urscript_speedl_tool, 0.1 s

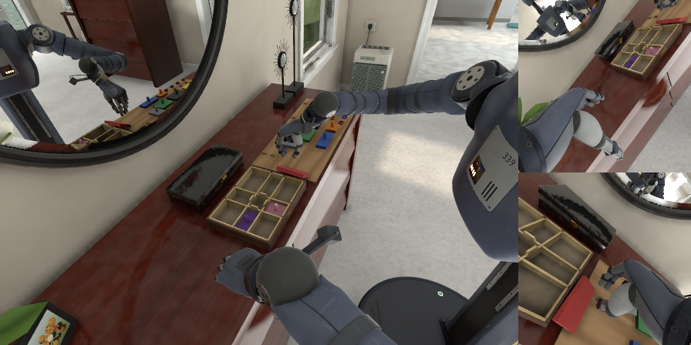R 51 594 782, -2 100 0, -89 -2 46, 21, tips 15 29 124, 24 65 126, 7 65 125, -10 41 65, -21 39 59. L -50 510 262, 0 100 0, 64 0 -77, 96, tips 15 12 123, 21 -106 124, 4 -106 125, -13 -107 122, -28 -104 102. Base. Camera 1461, -6 65 76, 100 9 0

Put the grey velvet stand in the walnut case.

speedl(in_tool([-0.229, 0.040, 0.010, 0.00, 0.00, 0.00]), a=5) # right
rq_move(198) # right
set_thumb([0.000, 0.000, 0.000]) # right
set_index([0.000, 0.000, 0.000]) # right
set_middle([0.000, 0.000, 0.000]) # right
set_ring([0.000, 0.000, 0.000]) # right
set_little([0.000, 0.000, 0.000]) # right
speedl(in_tool([0.000, 0.000, 0.000, 0.00, 0.00, 0.00]), a=5) # left
rq_move(0) # left
set_thumb([0.000, 0.000, 0.000]) # left
set_index([0.000, 0.000, 0.000]) # left
set_middle([0.000, 0.000, 0.000]) # left
set_ring([0.000, 0.000, 0.000]) # left
set_little([0.000, 0.000, 0.000]) # left
set_base([0.000, 0.000, 0.00])
